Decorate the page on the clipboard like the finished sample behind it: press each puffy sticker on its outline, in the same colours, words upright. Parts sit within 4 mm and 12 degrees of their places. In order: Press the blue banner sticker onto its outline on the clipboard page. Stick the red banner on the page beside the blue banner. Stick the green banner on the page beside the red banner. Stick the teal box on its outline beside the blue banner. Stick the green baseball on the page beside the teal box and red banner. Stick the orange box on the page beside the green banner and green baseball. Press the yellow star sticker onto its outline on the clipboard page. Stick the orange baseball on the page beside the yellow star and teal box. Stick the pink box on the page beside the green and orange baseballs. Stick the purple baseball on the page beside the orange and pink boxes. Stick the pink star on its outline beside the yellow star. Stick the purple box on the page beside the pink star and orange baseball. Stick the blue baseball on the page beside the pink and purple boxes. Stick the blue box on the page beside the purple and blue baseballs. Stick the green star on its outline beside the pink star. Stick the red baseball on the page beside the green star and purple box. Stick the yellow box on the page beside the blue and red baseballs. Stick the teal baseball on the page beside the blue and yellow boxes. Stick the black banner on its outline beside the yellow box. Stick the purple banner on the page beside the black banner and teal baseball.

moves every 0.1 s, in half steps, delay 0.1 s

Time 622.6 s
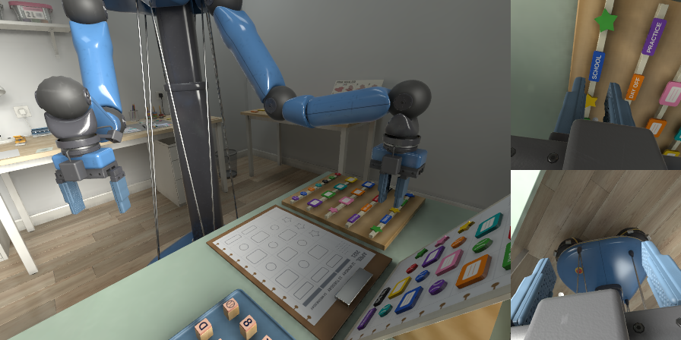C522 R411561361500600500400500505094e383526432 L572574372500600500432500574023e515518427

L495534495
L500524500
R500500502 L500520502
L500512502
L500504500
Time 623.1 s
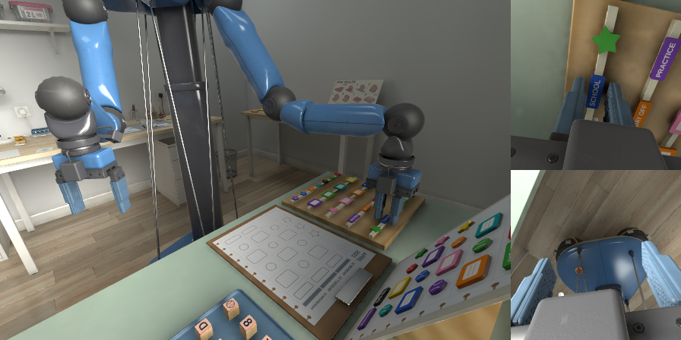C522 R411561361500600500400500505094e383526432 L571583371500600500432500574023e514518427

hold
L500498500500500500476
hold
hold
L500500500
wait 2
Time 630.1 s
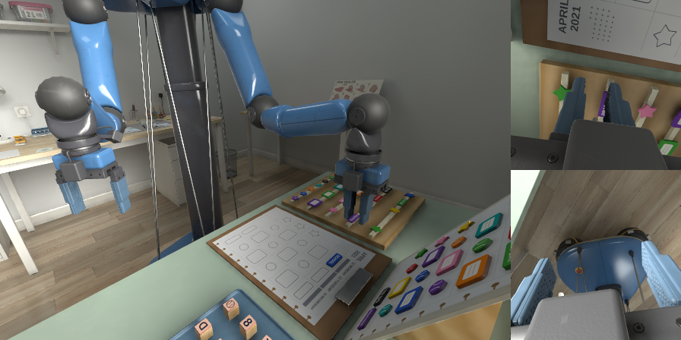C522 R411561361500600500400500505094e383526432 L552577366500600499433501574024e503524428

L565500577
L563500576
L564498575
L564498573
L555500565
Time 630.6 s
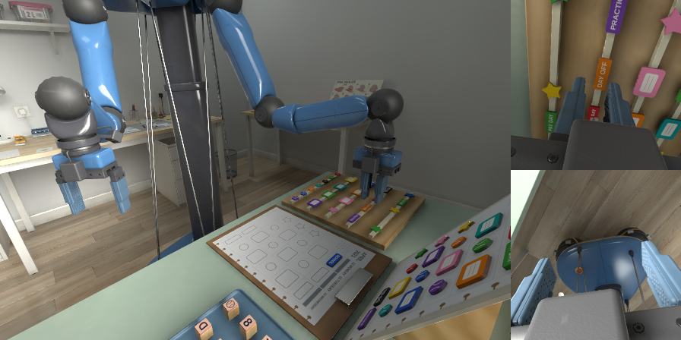C522 R411561361500600500400500505094e383526432 L572576389500600499433501574024e509525438

L544500551
L524498527
L507498507
hold
hold
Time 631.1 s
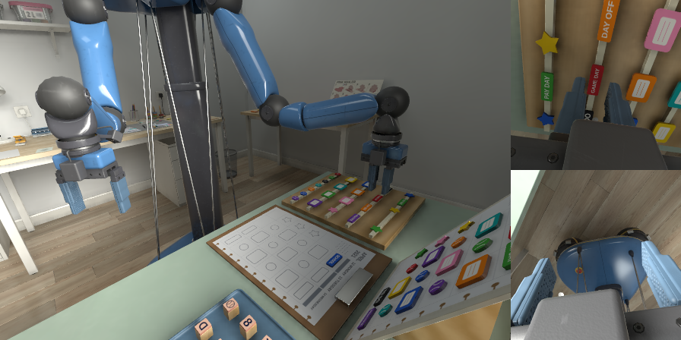C522 R411561361500600500400500505094e383526432 L578576396500600499433501574024e511525440

L500516500
L500532500
L500532500
L500522500
L500512500
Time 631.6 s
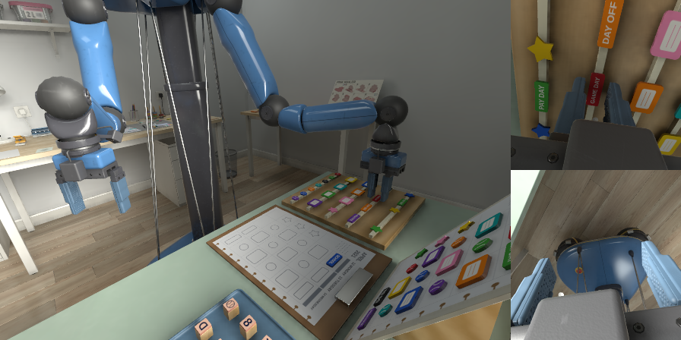C522 R411561361500600500400500505094e383526432 L578582396500600500433500574024e511525440

hold
hold
L500498500500500500476
hold
hold
hold
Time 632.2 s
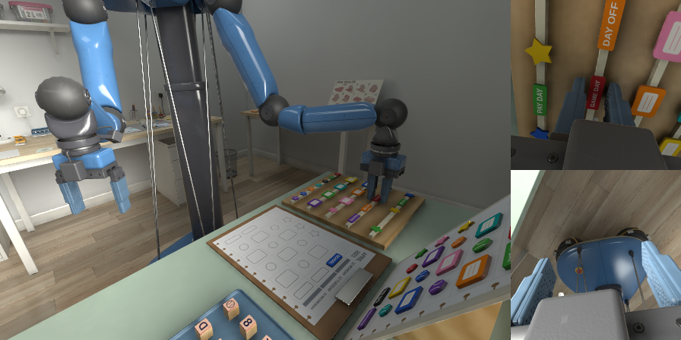C522 R411561361500600500400500505094e383526432 L578583396500600500433500574018e511525440

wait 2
L500498500
L500488500
L496476497
L485472483
L468472466
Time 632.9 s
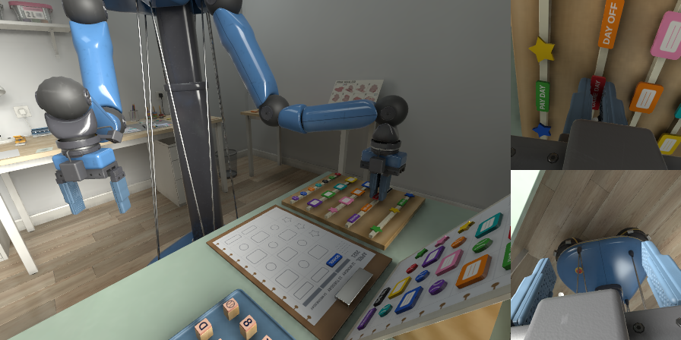C522 R411561361500600500400500505094e383526432 L578581395500600500433501574013e511525440

L449480444
L436492429
L430498424
L431500422
L433500423
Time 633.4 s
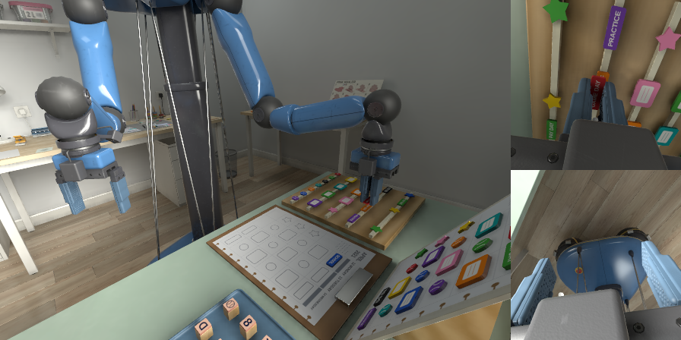C522 R411561361500600500400500505094e383526432 L563576380501600500433500574013e506525435

L432498425
L430498424
L431500422
L431500422
L431500422
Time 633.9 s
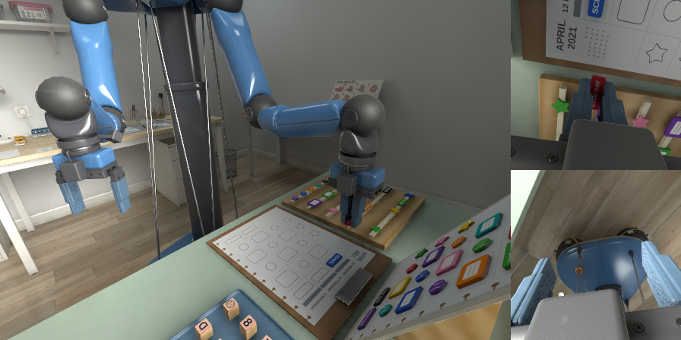C522 R411561361500600500400500505094e383526432 L544576358501600500433500574013e501523425

L432504425
L434510427
L444516439
L456518453
L476512475
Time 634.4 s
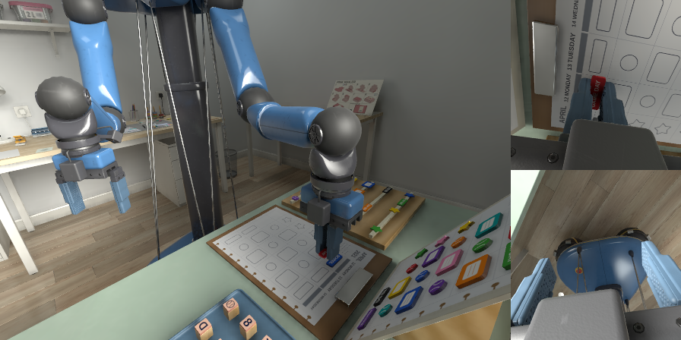C522 R411561361500600500400500505094e383526432 L526579338501600500433500574013e497517412

hold
hold
hold
L500500500
hold
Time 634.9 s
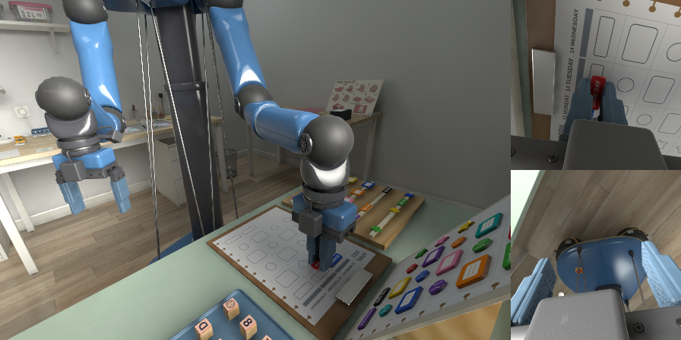C522 R411561361500600500400500505094e383526432 L523580335500600500433500574013e496515410

L500508498
L502526500
L502532502
L500522500
L500508500500500500510
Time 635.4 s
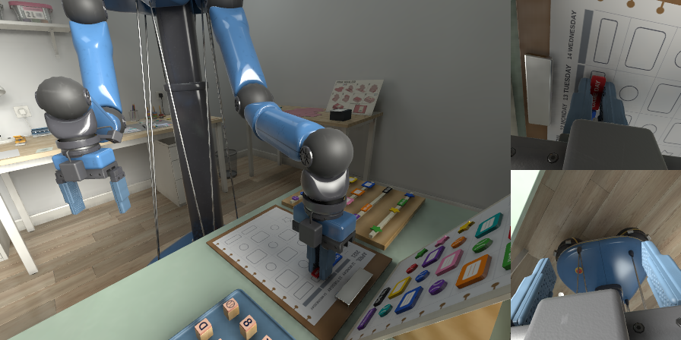C522 R411561361500600500400500505094e383526432 L523586335500600500433500574013e496514409

L500500500500500500508
hold
hold
hold
hold
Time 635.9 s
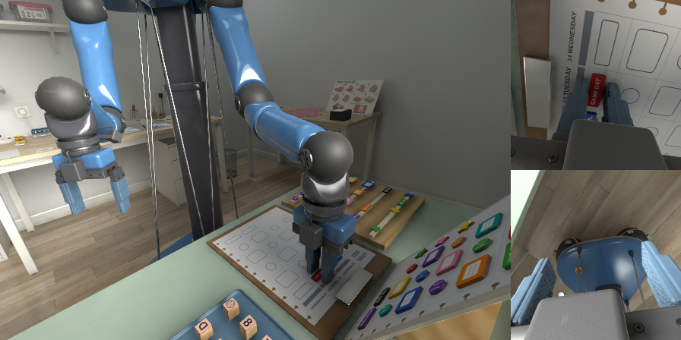C522 R411561361500600500400500505094e383526432 L523586335500600500433500574021e496514409

L500498500
L500494500
L500492500
L498494502
hold
hold
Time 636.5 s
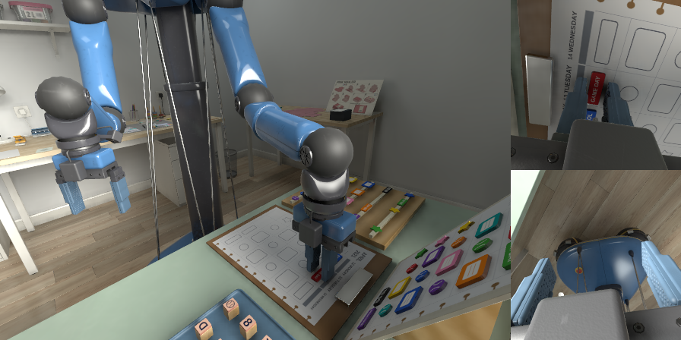C522 R411561361500600500400500505094e383526432 L523585335500600500433500574021e496515409

L500500500500500500486
hold
hold
hold
hold
L500502500
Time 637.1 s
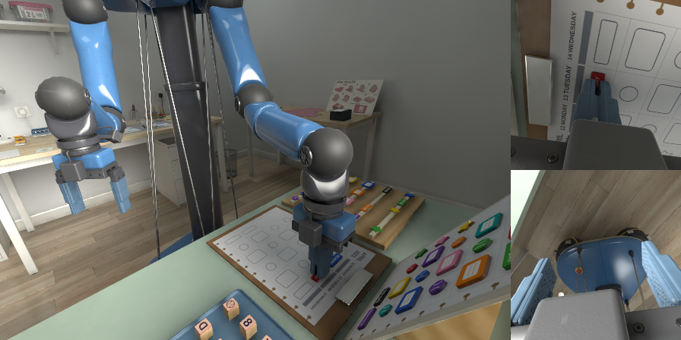C522 R411561361500600500400500505094e383526432 L523585335500600500433500574003e496515409

L500504500
hold
L500502500
hold
hold
L500504500
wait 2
L500468500
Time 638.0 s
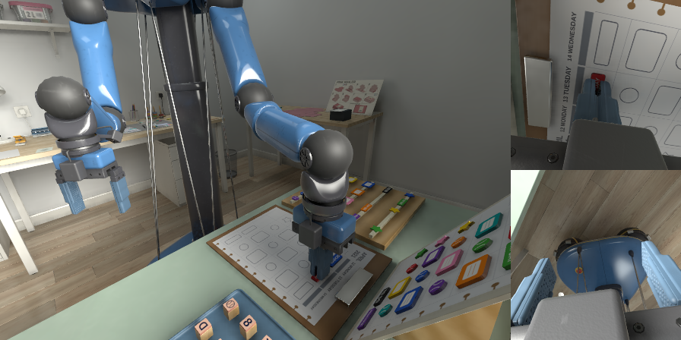C522 R411561361500600500400500505094e383526432 L523586335500600500433500574004e496514409

L504436503500500500520
L521448518
L544480538
L565496554
L580500563
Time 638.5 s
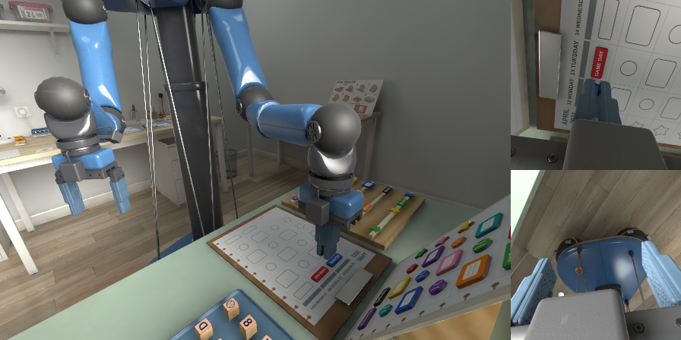C522 R411561361500600500400500505094e383526432 L530576340500600500433501574012e499518415

L586500566
L584500566
L584500566
L583498568
L583500568
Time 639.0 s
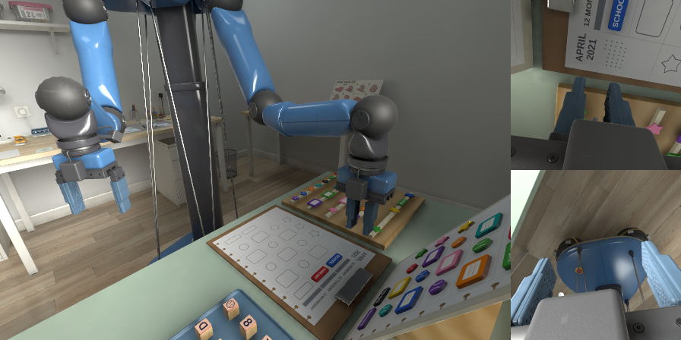C522 R411561361500600500400500505094e383526432 L553576358500600499433500574024e507520424

L583500568
L584500566
L583500568
L584498566
L582498564
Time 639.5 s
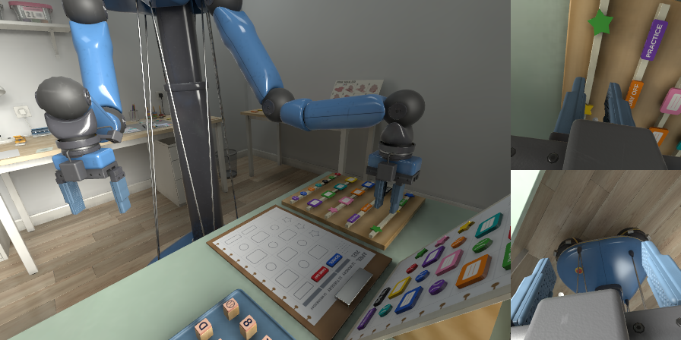C522 R411561361500600500400500505094e383526432 L576577377500600500433500574024e517518430

L571498558
L557498545
L532500524
L509498508
hold
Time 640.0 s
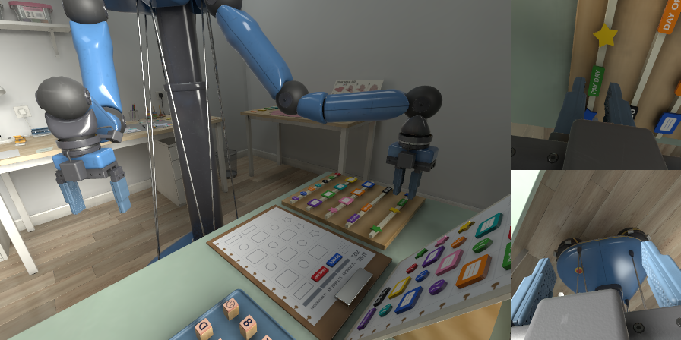C522 R411561361500600500400500505094e383526432 L591576389500600499433500574024e524515432

hold
L498516500
L500532500
L500532500
L500522498
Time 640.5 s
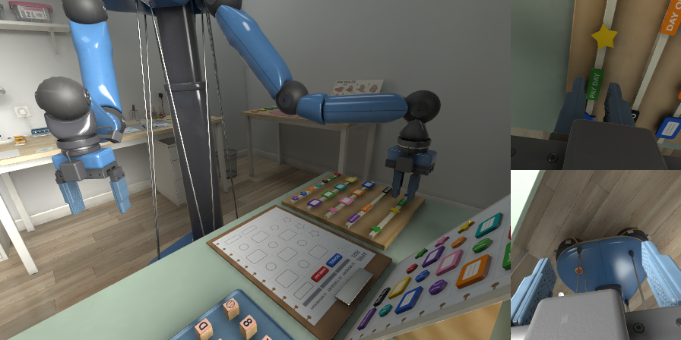C522 R411561361500600500400500505094e383526432 L591581389500600500433500574024e524515432

L498512500
hold
hold
L500500500500500500476
hold
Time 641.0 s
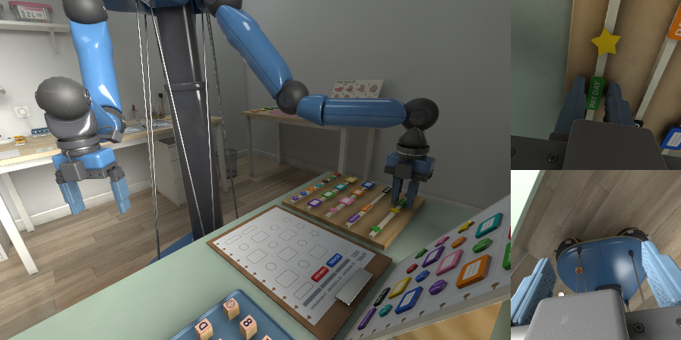C522 R411561361500600500400500505094e383526432 L591583389500600500433500574024e524515432

hold
hold
hold
hold
L500496500
L500488500
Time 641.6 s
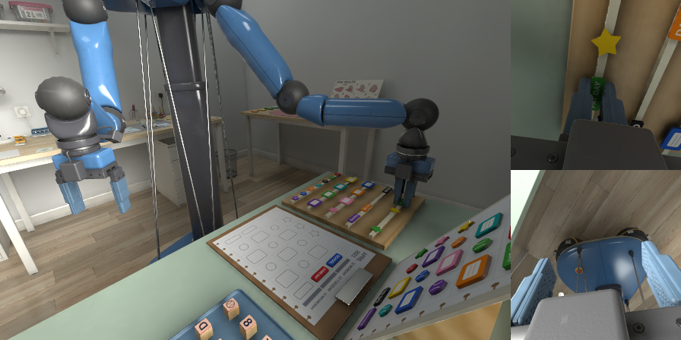C522 R411561361500600500400500505094e383526432 L591583388500600500433500574013e524515432

L496478497
L480472484
L461470469
L438480450
L422492437
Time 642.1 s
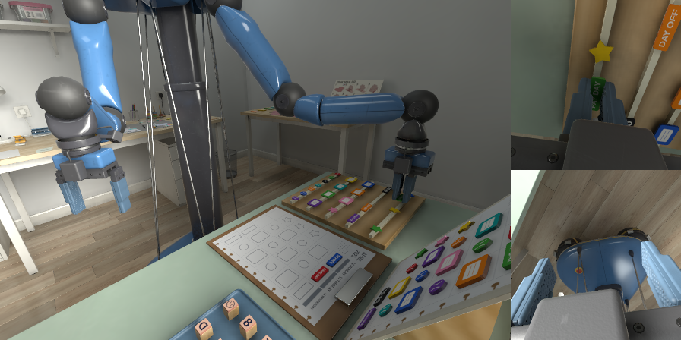C522 R411561361500600500400500505094e383526432 L587577385500600500433501574013e521517431

L415498432
L415498432
L415500432
L415500432
L415500432
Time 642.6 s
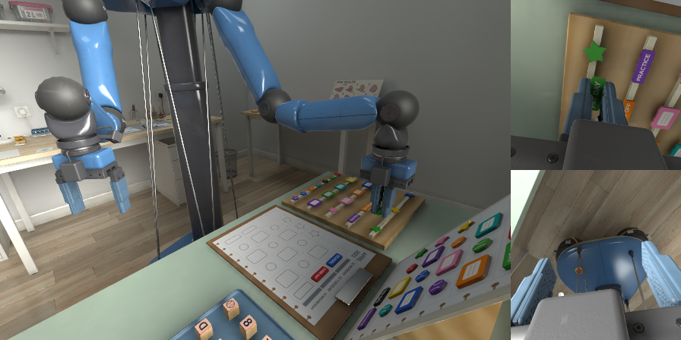C522 R411561361500600500400500505094e383526432 L561576365501600500433500574013e508520425

L415500432
L415498432
L415498432
L415500432
L417500432
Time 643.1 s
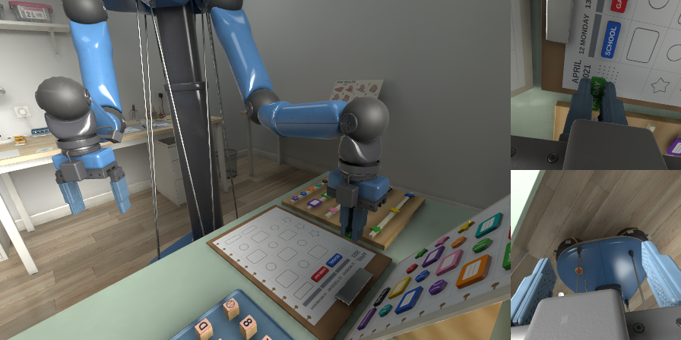C522 R411561361500600500400500505094e383526432 L537576346501600500433500574013e500518415

L415504432
L419508432
L431516443
L447520458
L470514476
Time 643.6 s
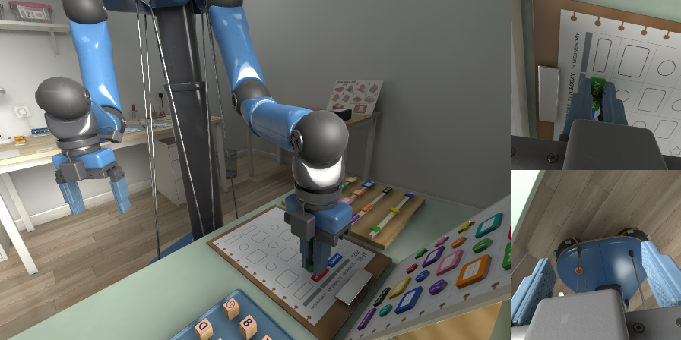C522 R411562361500600500400500505094e383526432 L516579328500600500433500574013e493511404

hold
hold
hold
hold
hold
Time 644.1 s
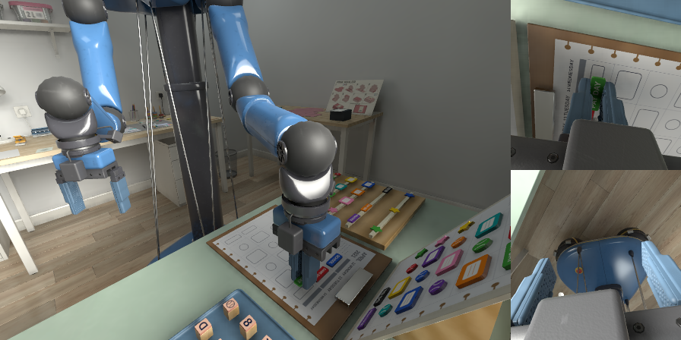C522 R411561361500600500400500505094e383526432 L514581326500600500433500574013e493510403

L500518500
L500534500
L500528500
L500514500500500500510
L500504500500500500508
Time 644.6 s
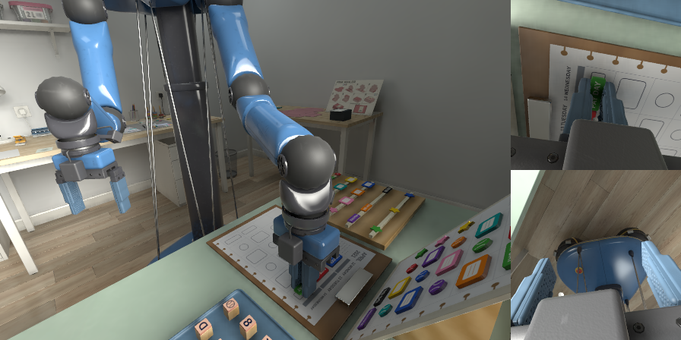C522 R411561361500600500400500505094e383526432 L514586326500600500433500574013e493508401

hold
hold
L500498500
L500494500
L500492502
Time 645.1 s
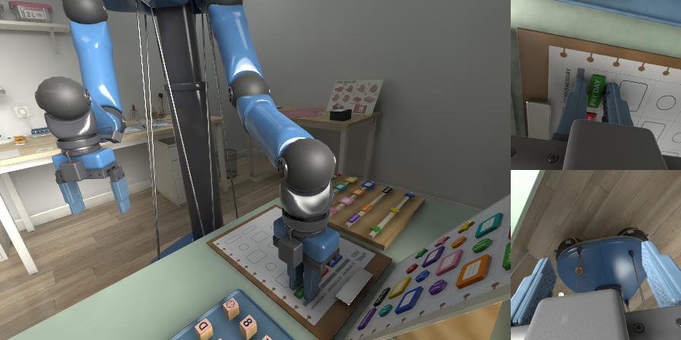C522 R411561361500600500400500505094e383526432 L514586326500600500433500574021e494508401

L500494502
L500496502
hold
hold
L500500500500500500486
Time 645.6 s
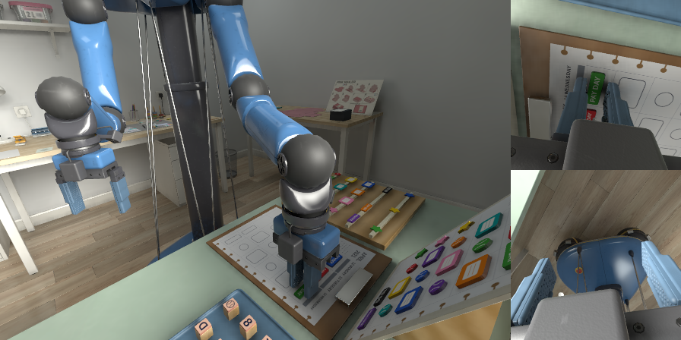C522 R411561361500600500400500505094e383526432 L514585326500600500433500574021e493509402

hold
hold
hold
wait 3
L500502500
L500504500
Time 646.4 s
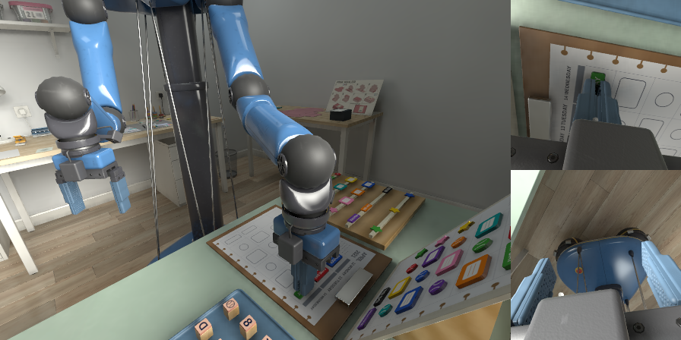C522 R411561361500600500400500505094e383526432 L514585326500600500433500574003e493509402

hold
L500502500
hold
L500502502
L500504502
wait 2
L500468502
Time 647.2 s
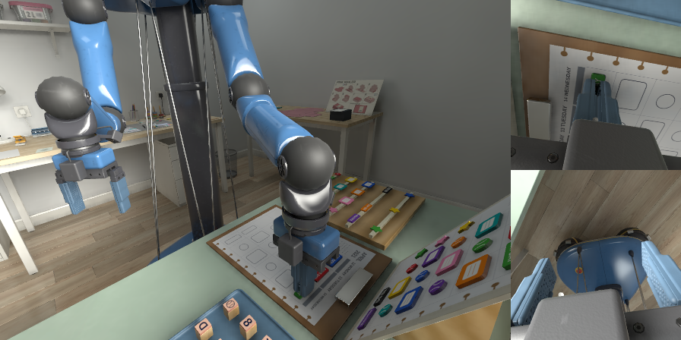C522 R411561361500600500400500505094e383526432 L514586326500600500433500574003e493509401

L501436504500500500534
L512448524
L525478553
L539496578
L546500592
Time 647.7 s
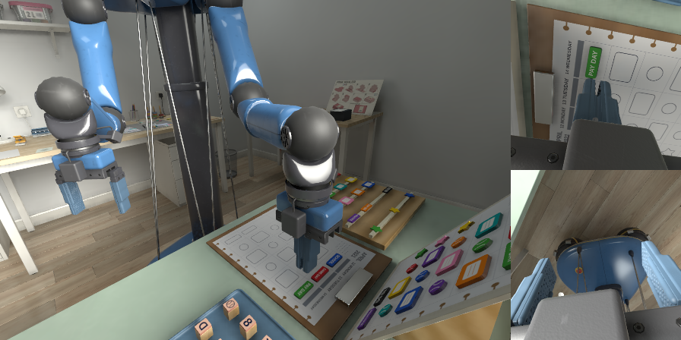C522 R411562361500600500400500505094e383526432 L516576332500600500433501574008e493515409

L549502598
L549500598
L549500598
L549500600
L547500598
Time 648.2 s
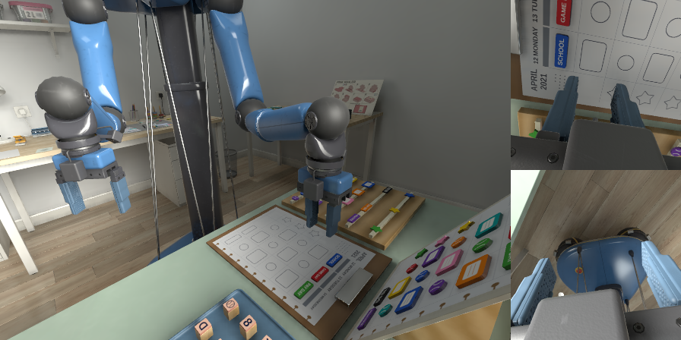C522 R411561361500600500400500505094e383526432 L530576358500600499433501574037e494527430

L549500598
L549500598
L549500598
L549500598
L549500598
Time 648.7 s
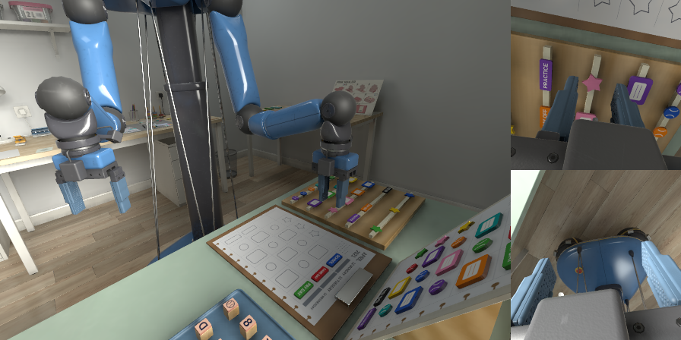C522 R411561361500600500400500505094e383526432 L544576386500600499433501574037e492532445

L549500598
L548502596
L542502583
L533500565
L518498536
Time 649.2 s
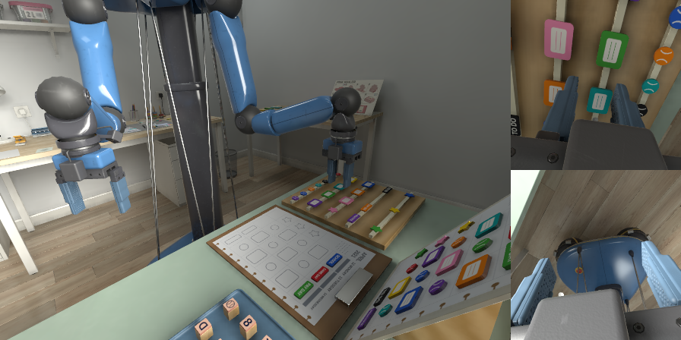C522 R411561361500600500400500505094e383526432 L556576412500600499433501574037e490533454

hold
L500500500
hold
L500502500
L500516500
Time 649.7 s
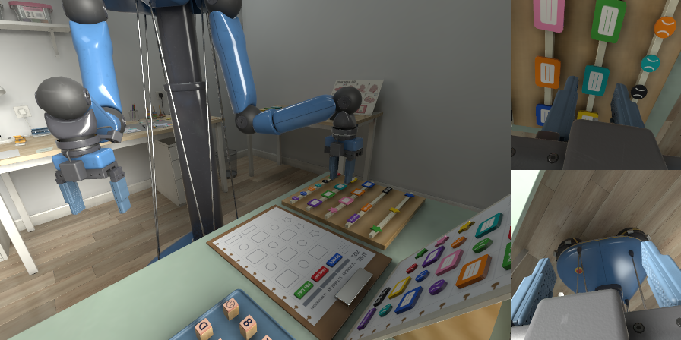C522 R411561361500600500400500505094e383526432 L559576416500600500433500574037e490533455

L500530500
L500530500
L500524500
L500512500
hold
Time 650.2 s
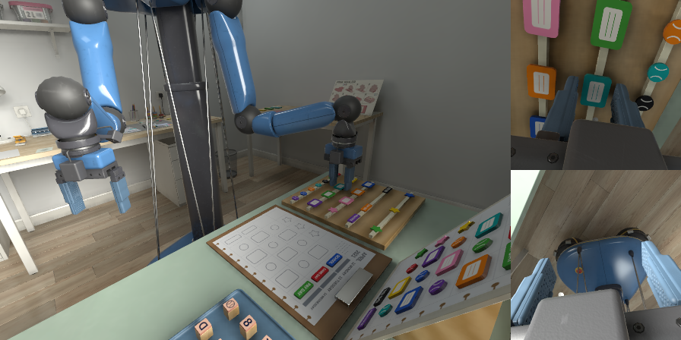C522 R411561361500600500400500505094e383526432 L559583416500600500433500574037e490533456

hold
L500500500500500500462
hold
hold
hold
hold
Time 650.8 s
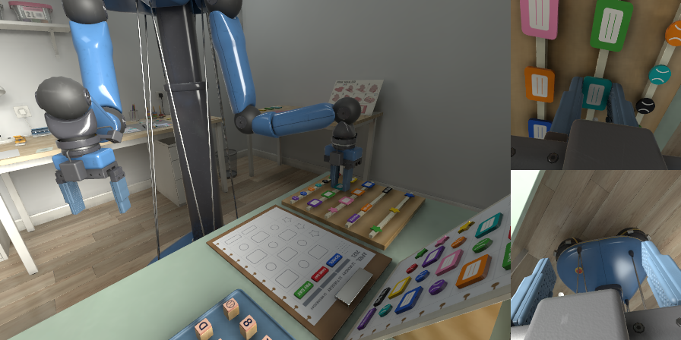C522 R411561361500600500400500505094e383526432 L559583416500600500433500574027e490533456

hold
L500492500
L500482500
L494474489
L483470469
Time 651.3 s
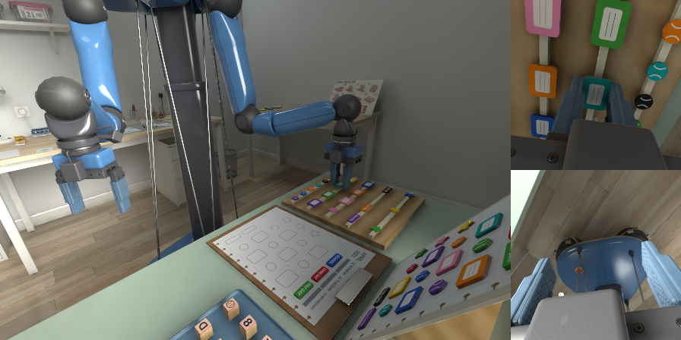C522 R411561361500600500400500505094e383526432 L559581416500600500433500574027e490533456

L472476442
L460488418
L454494406
L452498404
L450500404
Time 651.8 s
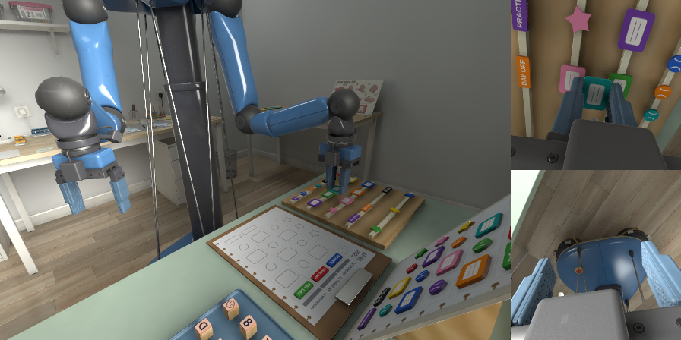C522 R411561361500600500400500505094e383526432 L549576396500600500433500574027e491533450

L451500402
L453498402
L452498404
L450502404
L450508404
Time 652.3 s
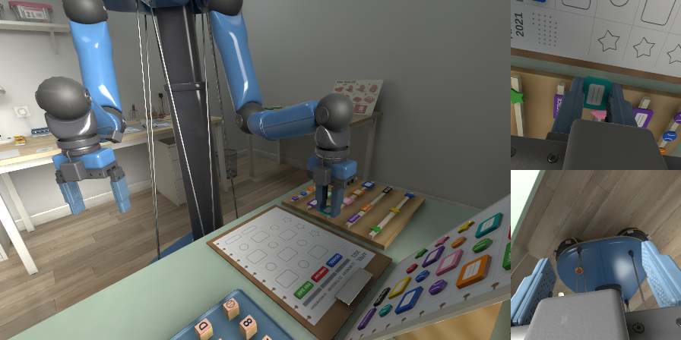C522 R411561361500600500400500505094e383526432 L535576369500600500433500574027e493530438

L457514413
L464520428
L478516453
L491506480
hold
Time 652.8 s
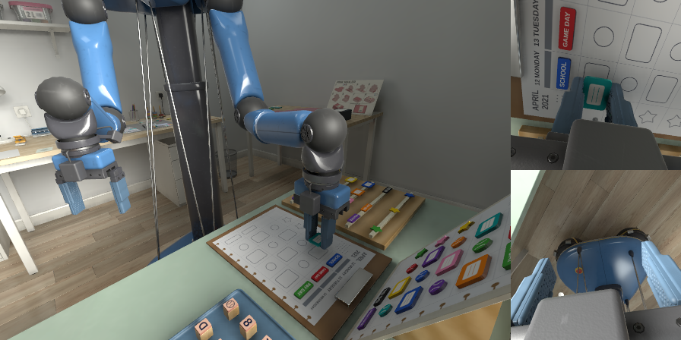C522 R411562361500600500400500505094e383526432 L526580350500600500433500574027e494524424

L500500502
hold
L500510500
L500526500
L502532500
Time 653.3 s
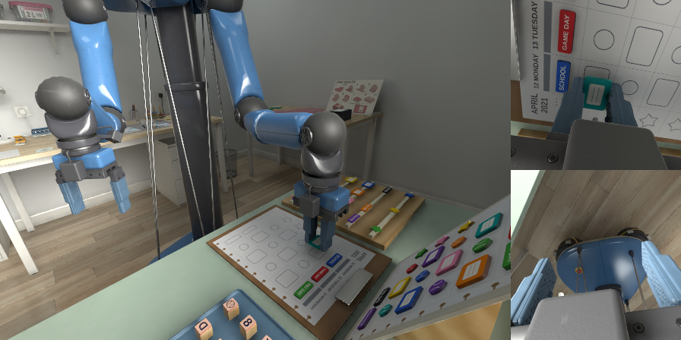C522 R411561361500600500400500505094e383526432 L526582350500600500433500574027e494524424

L502520500
L500508500500500500510
L500502502500500500508
hold
hold
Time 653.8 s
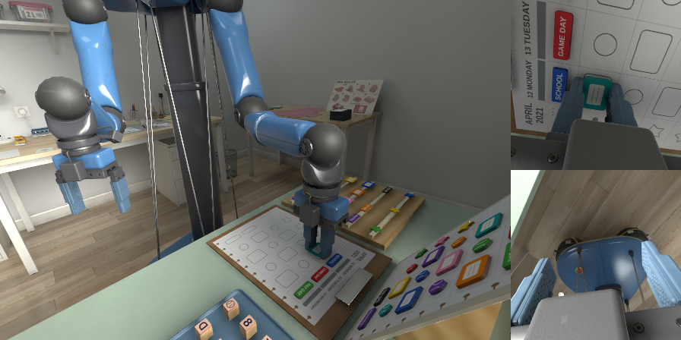C522 R411561361500600500400500505094e383526432 L526586350500600500433500574036e494524424

hold
hold
L500496500
L500492500
L500492500
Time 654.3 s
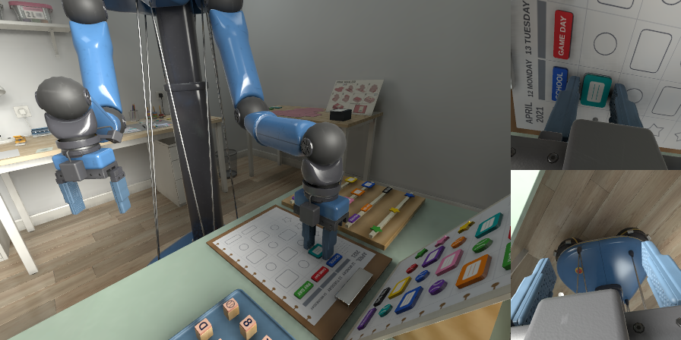C522 R411561361500600500400500505094e383526432 L526586350500600500433500574035e494524424

hold
L500498500
L500498500500500500477
hold
hold
hold
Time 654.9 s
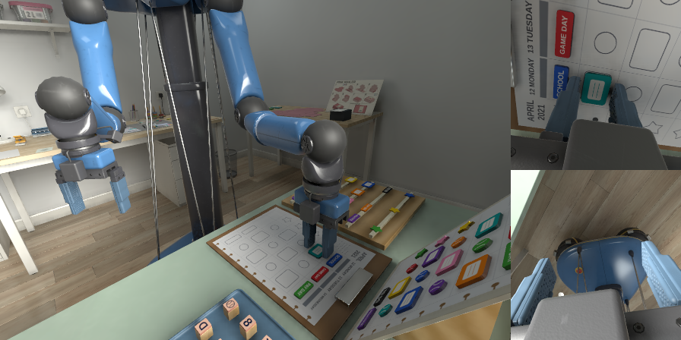C522 R411561361500600500400500505094e383526432 L526585350500600500433500574019e494524424

hold
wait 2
L500502500
L500504500
hold
L500502502
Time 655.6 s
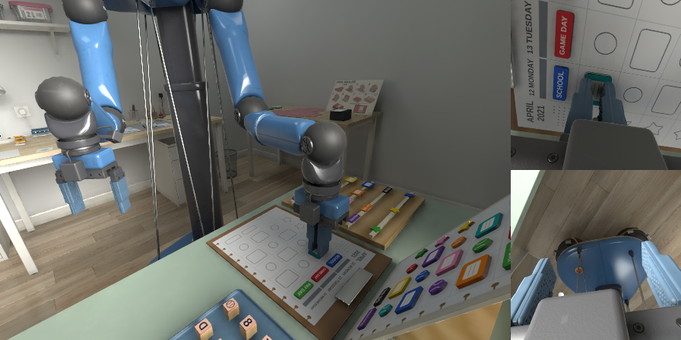C522 R411561361500600500400500505094e383526432 L526586350500600500433500574012e494524423

hold
L500502502
L500504500
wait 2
L500468502
L501436504500500500518
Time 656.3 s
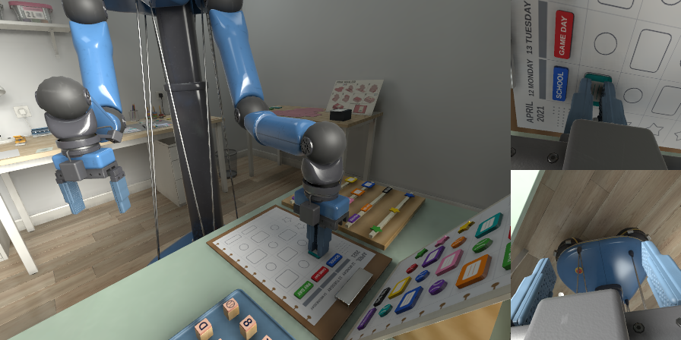C522 R411561361500600500400500505094e383526432 L526585350500600500433500574012e494524424

L508448522
L518480548
L526496572
L531498587
L534500592
